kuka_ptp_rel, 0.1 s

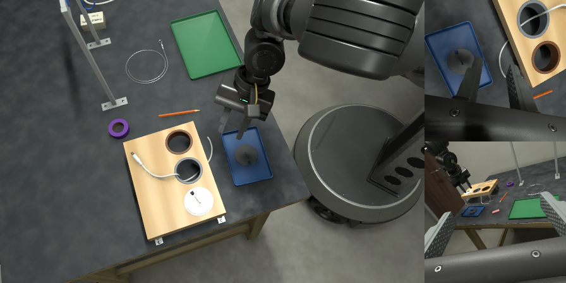R joints 48 54 -33 141 -35 -1 -82, 424 -97 292, 28 96 -7, 95 -29 -14, 110. L joints -27 136 11 134 -65 0 79, 370 509 151, 6 40 -91, 96 23 16, 32. Torso joints 626. Camera 203 815 843, 25 -34 -91, -84 -54 -2

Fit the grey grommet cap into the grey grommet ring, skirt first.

R: PTP_REL {A1 -0.17, A2 0.14, A3 0.08, A4 -0.06, A5 0.13, A6 0.18, A7 -0.11}
L: PTP_REL {A1 -2.05, A2 -0.07, A3 0.74, A4 -1.54, A5 -0.22, A6 2.02, A7 3.10}
